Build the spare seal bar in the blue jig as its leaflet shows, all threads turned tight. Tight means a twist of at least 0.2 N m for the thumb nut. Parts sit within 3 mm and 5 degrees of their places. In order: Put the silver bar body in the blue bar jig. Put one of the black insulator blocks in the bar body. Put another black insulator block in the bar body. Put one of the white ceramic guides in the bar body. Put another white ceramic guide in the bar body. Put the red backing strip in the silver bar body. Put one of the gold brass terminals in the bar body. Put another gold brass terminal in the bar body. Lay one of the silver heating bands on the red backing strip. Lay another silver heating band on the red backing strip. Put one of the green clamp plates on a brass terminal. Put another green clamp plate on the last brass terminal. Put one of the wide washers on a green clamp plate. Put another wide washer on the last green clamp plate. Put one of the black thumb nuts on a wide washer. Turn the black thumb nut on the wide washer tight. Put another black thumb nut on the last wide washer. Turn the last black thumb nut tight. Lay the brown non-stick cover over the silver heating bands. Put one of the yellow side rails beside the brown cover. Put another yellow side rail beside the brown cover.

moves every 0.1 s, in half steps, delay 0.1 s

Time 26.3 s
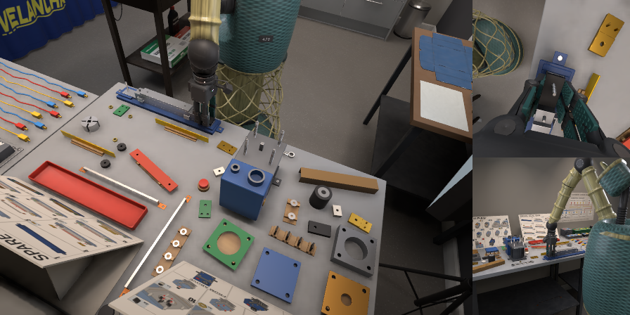C552 R484660419500600500460500408036e487497477

hold
R502494500
R502482500
R503458492500500500497
R508430479
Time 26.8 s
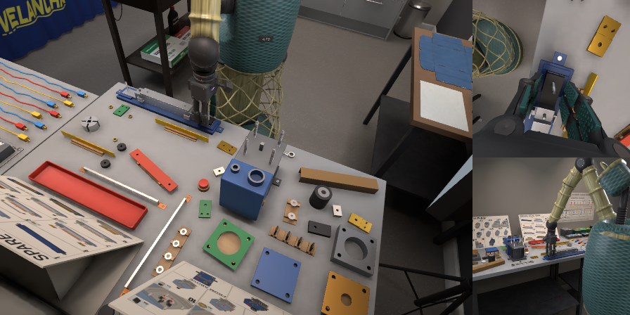C552 R485657419500600500460500408043e487496479

R519410465e523476556
R532400451
R547402440
R556408432500498500500
R562416429500496500500
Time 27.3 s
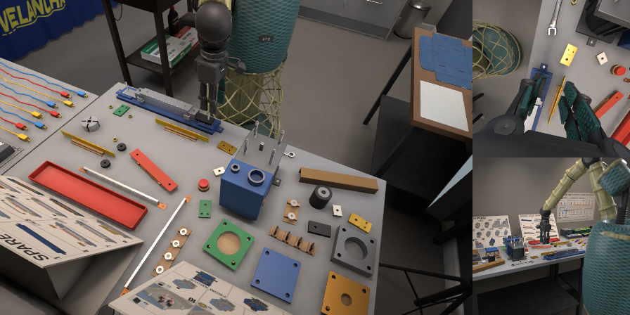C552 R493632406500600500460500408040e493491492

R567422425500496500500
R573432420500496500500e538514479
R575440416500494500500e539520467
R579448414500494500500e536526459
R584456413500494498500e532532449
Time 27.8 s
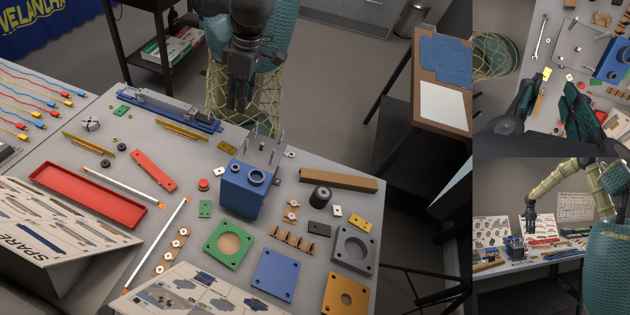C552 R511612385499600500464500407040e502493490

R584468409500494498500e535538439
R586484407500494500500
R588502405498494500500
R588518405498492498500
R584534411498492498500
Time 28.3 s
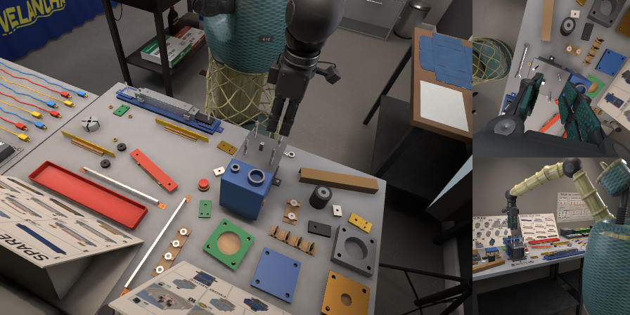C552 R534606360499600500470500405040e512504473

R579554414498494498500
R577572422498494498500e543586419
R570586430498494500500
R562596437498494500500
R555604444
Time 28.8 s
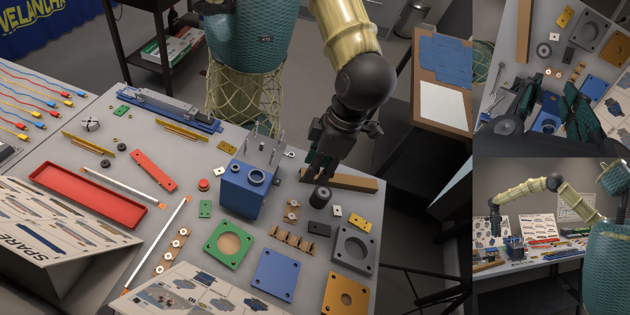C552 R554623339499600501476500403040e523526451

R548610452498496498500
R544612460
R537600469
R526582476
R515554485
